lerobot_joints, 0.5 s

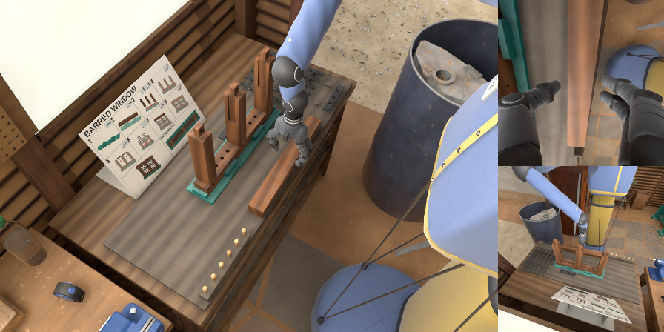R joints 81 37 -125 114 -55 -22 -12, 551 -194 105, 0 0 -100, -99 10 0, 71, tips 0 -48 176, 15 46 178, -15 46 178. Torso joints 932. Base. Camera 345 604 1239, 22 -51 -83, -91 -41 0
{"j1.pos": 80.7, "j2.pos": 36.9, "j3.pos": -124.8, "j4.pos": 113.5, "j5.pos": -55.0, "j6.pos": -22.1, "j7.pos": -12.1, "grip.pos": 47, "thumb_x.pos": 0.0, "thumb_y.pos": -47.6, "thumb_z.pos": 176.1, "index_x.pos": 15.2, "index_y.pos": 46.1, "index_z.pos": 177.9, "middle_x.pos": -15.2, "middle_y.pos": 46.1, "middle_z.pos": 178.0, "t1.pos": 932.3, "forward.pos": 0.0, "left.pos": 0.0, "turn_left.pos": 0.0}

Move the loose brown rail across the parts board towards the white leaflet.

{"j1.pos": 77.0, "j2.pos": 35.5, "j3.pos": -125.9, "j4.pos": 108.8, "j5.pos": -51.1, "j6.pos": -23.2, "j7.pos": -15.1, "grip.pos": 47, "thumb_x.pos": 0.0, "thumb_y.pos": -47.8, "thumb_z.pos": 176.1, "index_x.pos": 15.2, "index_y.pos": 46.4, "index_z.pos": 178.0, "middle_x.pos": -15.2, "middle_y.pos": 46.4, "middle_z.pos": 178.0, "t1.pos": 932.2, "forward.pos": 0.0, "left.pos": 0.0, "turn_left.pos": 0.0}
